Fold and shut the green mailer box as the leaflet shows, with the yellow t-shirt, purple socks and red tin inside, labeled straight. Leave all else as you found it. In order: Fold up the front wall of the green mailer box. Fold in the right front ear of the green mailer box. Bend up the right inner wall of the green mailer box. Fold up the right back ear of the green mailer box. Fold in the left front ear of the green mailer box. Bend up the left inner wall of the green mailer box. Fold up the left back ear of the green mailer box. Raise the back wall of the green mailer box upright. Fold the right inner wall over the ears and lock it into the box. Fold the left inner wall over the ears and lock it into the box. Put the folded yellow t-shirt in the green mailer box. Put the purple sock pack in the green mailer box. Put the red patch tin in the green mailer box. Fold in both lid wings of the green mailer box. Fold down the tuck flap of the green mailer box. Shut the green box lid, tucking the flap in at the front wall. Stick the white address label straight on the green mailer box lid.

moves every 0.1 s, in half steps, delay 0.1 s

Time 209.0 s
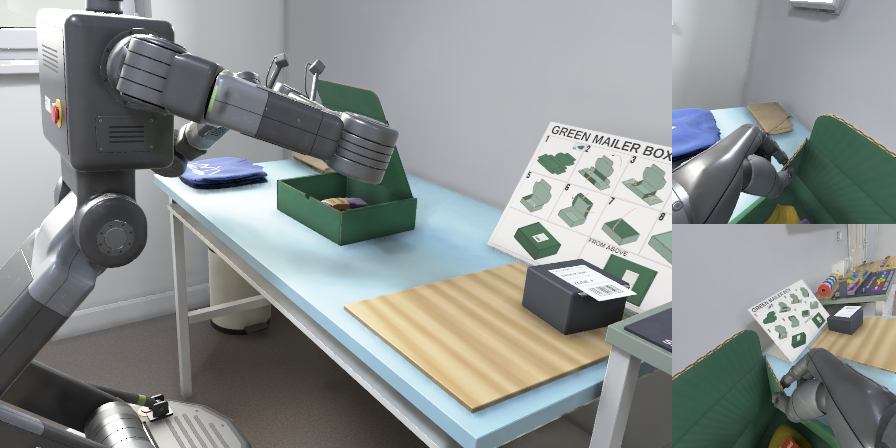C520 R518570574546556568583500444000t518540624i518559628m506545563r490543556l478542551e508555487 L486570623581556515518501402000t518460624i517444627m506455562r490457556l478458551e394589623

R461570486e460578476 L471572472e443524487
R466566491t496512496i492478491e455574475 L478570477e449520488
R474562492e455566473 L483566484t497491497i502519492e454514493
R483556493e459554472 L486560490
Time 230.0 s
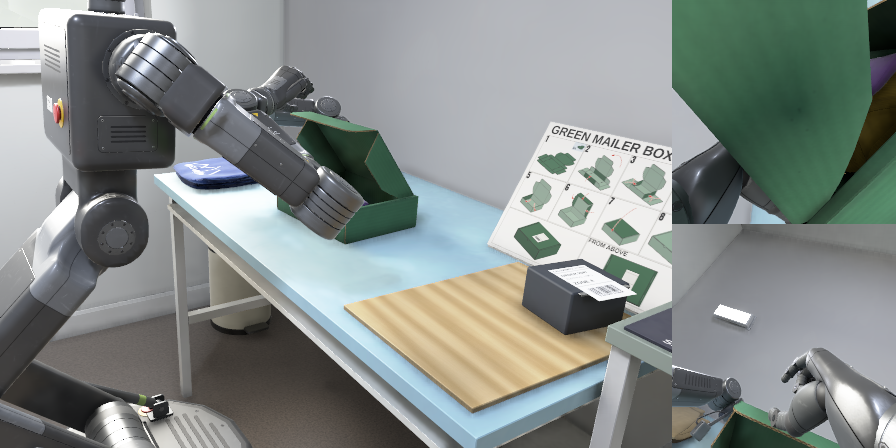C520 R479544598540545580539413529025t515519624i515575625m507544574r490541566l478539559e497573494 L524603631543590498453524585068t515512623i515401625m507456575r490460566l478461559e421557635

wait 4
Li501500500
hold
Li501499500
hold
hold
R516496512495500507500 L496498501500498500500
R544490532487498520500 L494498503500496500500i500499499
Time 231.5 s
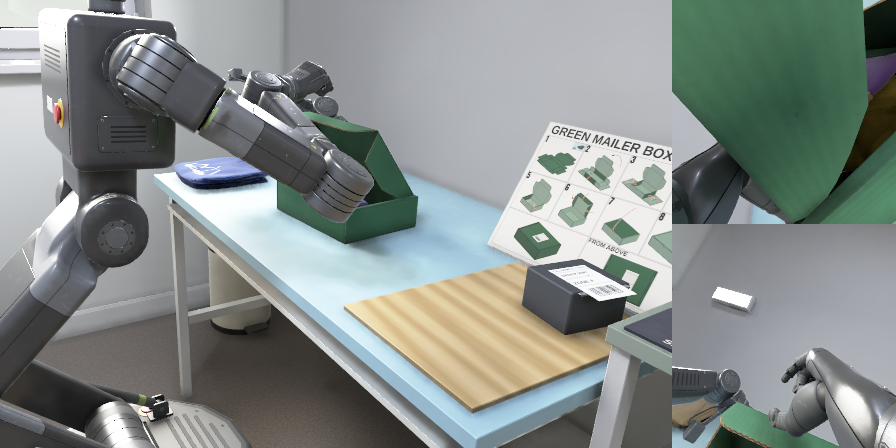C520 R492546608530561574554425540025t515519624i515575625m507544574r490541566l478539559e502564499 L523603633543590500449524583068t515512623i516401625m507456575r490460566l478461559e418558637

R518530513493500509500 L498496498
R488538490
R465544471e484530478
R454550463e481534473
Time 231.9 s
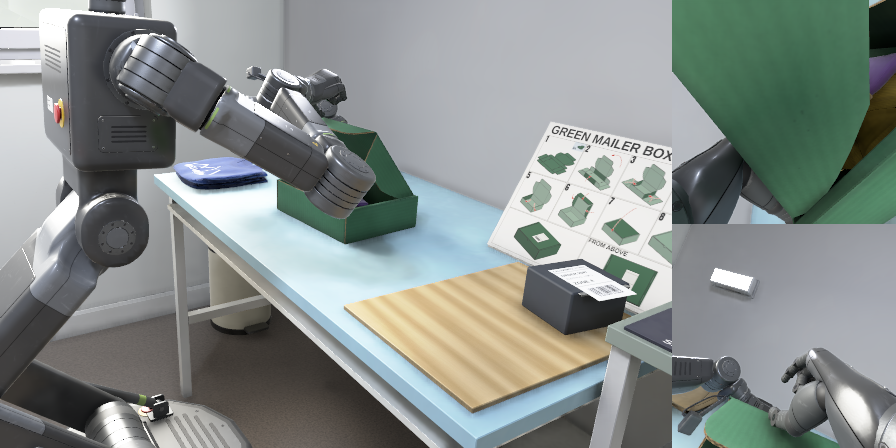C520 R495552610526566571558431543024t515520624i515575625m507544574r490541566l478539559e501566499 L523603633543590501449524583071t515512623i515395624m507456575r490460566l478461559e418558637

R447552462e475538472
R445554460t500498501e471542470
R452548463t500497501e471538472
R461538472502500498500e476530476
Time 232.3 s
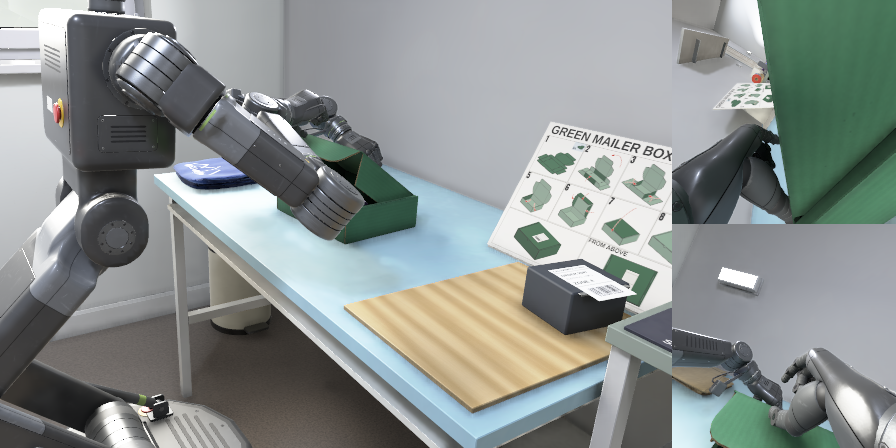C520 R483564601526566571558431543023t515521624i515575625m507544574r490541566l478539559e495576491 L523603633543590501449524583071t515512623i515395624m507456575r490460566l478461559e418558637

R475532482
R488532490498500500500t499497500
R497532496t499497500
R502530500
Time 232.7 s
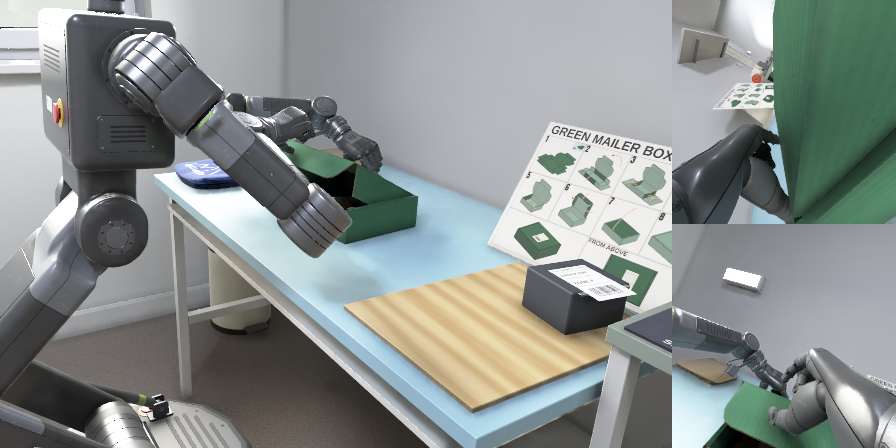C520 R479571598527565571557430543024t516520625i515575625m507544574r490541566l478539559e491580487 L523603633543590501449524583071t515512623i515395624m507456575r490460566l478461559e418558637

R507528503t499497500
R511526508502500498500t498498500
R516524512e502500498
R518522513500500502500e504496501
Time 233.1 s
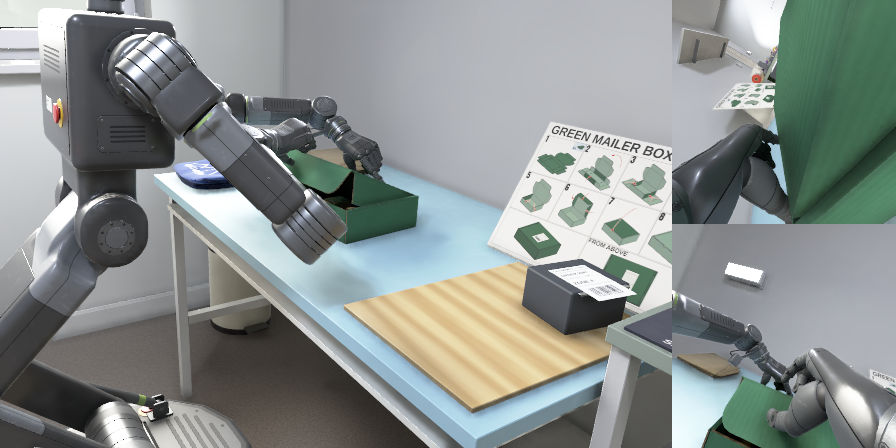C520 R480577599527565571557430543028t516516625i515575625m507544574r490541566l478539559e490581486 L523603633543590501449524583071t514512623i515395624m507456575r490460566l478461559e418558637

R523518517497500507500t498502499e507492507
R527514520493500509500
R526512520490500514500t498505499 Lt502500500
R525510518486500516500t498506500 Li501499500
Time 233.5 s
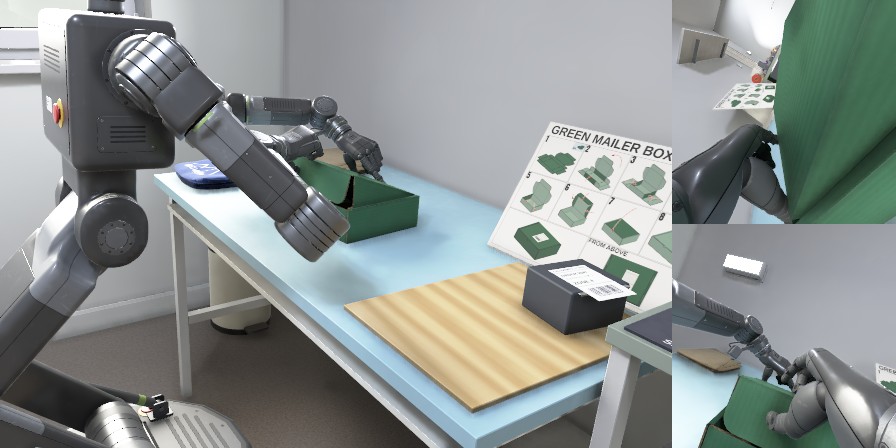C520 R484582602523569568561435546030t516514624i515575625m507544574r490541566l478539559e492579488 L523603633543590501449524583071t513512623i515395624m507456575r490460566l478461559e419558637

R520504513490502512500t498507500 Lt503501500
R511502506495502505500t497508500 Lt504501500
Rt497509500
Rt497509500 Lt505500500
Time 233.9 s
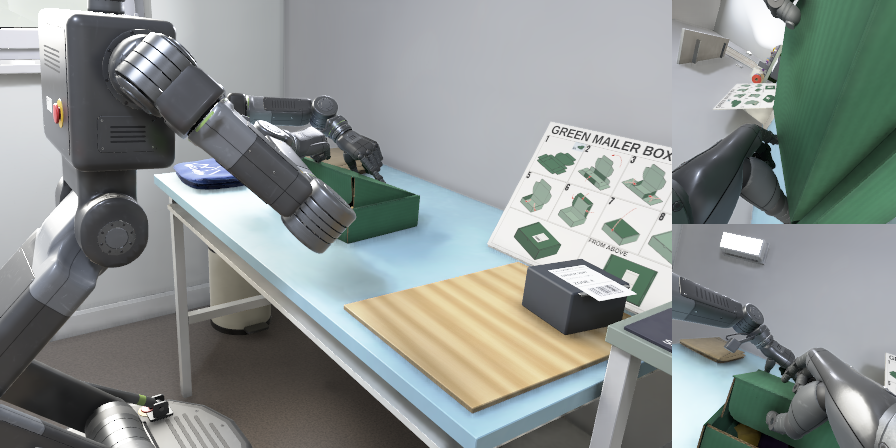C520 R487583604517575564566444550029t516515624i515575625m507544574r490541566l478539559e494577490 L524603633543590500449524583072t513513623i515395624m507456575r490460566l478461559e419558637

Rt497510499
Rt497510499 Lt504500500i502499500
Lt504500500
Rt497510499 Li502498500
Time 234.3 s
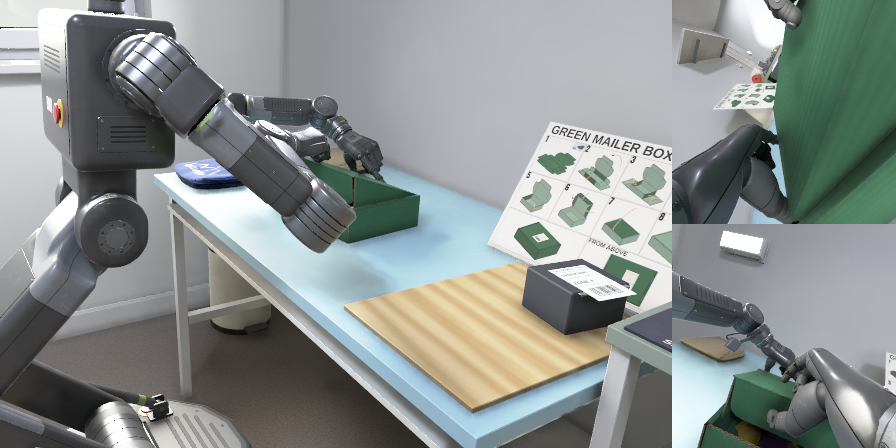C520 R487583604517575564566444550027t515517625i515575625m507544574r490541566l478539559e494577490 L524603633543590500449524583071t515512623i515395624m507456575r490460566l478461559e419558637

hold
Rt498510499
Rt498510498 Lt504501499
Rt498510498r500499500
